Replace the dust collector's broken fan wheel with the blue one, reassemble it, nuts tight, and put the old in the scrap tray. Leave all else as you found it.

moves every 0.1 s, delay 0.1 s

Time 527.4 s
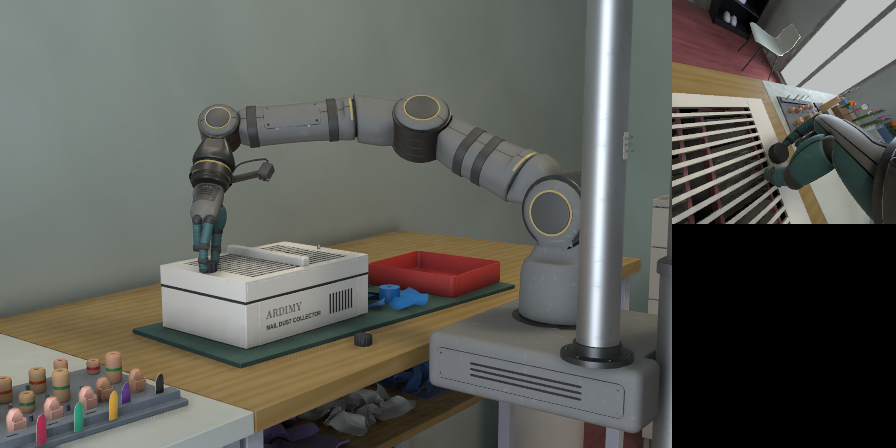C509 R455567585500600500480500402022t513518605i512567605m506538553e535520609

R510500504500514500500i501499500m500499506
R510499502500515500500i501496500m499500505
R510499502500515500500i501494500
R510499503500515500500i501492500
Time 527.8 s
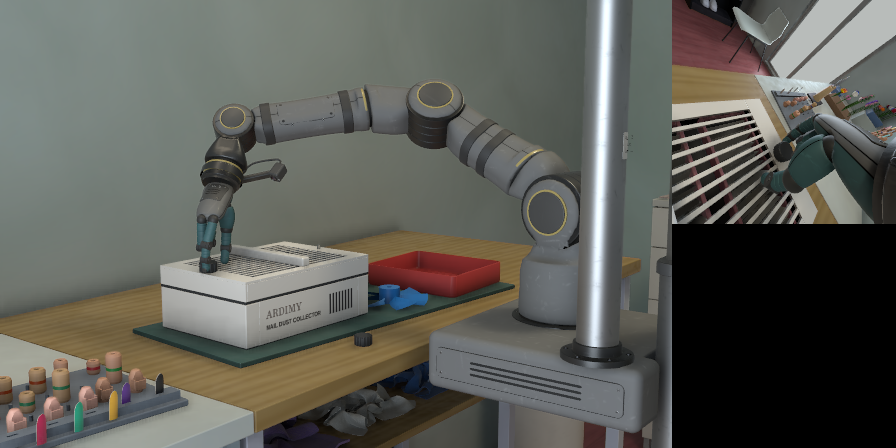C509 R457567586500600500466500406030t513512604i512573605m505536561e541514613

R510500504500515500500i501491500m500500501
R509500505500515500500i501490500
R509500506500515500500t499500500i500488500
R507499507500515500500i500488500
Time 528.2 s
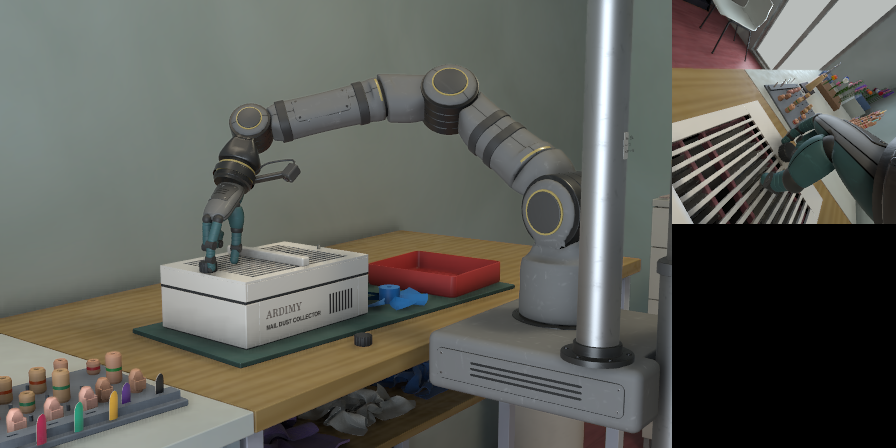C509 R460567586500600500453500412030t513512604i514572605m505536562e546509614

R506500508500515500500i499488500
R504500508500515500500i499490499
R502500508500516500500
R501500507500516500500i498498499
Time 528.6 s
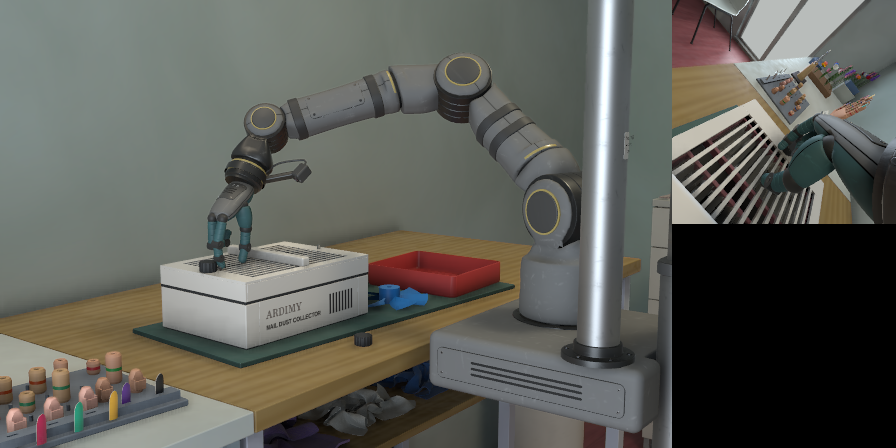C509 R462567588500600500440500420024t512511604i514559605m505536562e551505614

R500500506500516500500i498502500
R499499504500515500500i498504501
R498500503499515500500i498506501
R497499502499514500500i499507501
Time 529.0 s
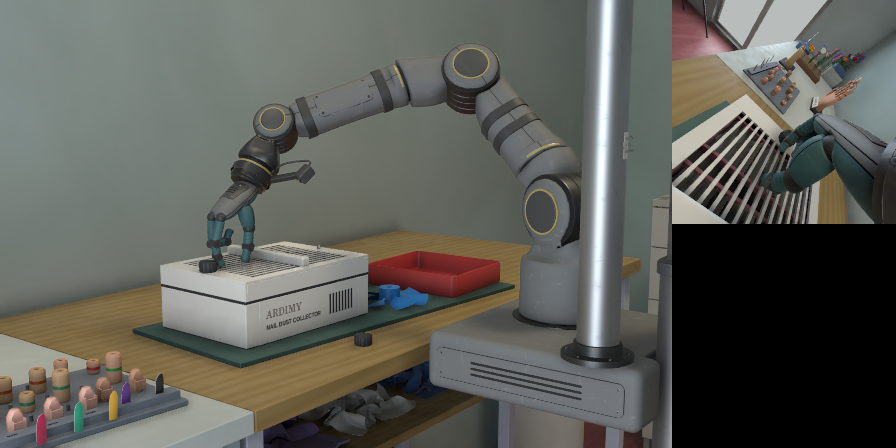C509 R462567590500600500428500431023t512512604i513559605m505536562e554501612

R496500501500515500500i499508500
R495500499500515500500i499509500
R494500497500515500500i499510500
R495500495500514500500
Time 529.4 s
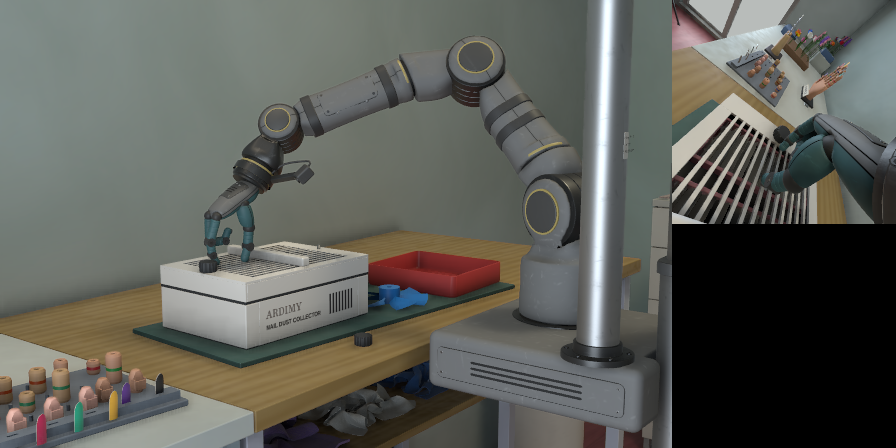C509 R461567590500600500418500443025t512512604i512562605m505536562e556498609

R495500494500514500500i500510500
R495500493500514500500i500511500
R496500491500514500500i501510500
R496500491500514500500
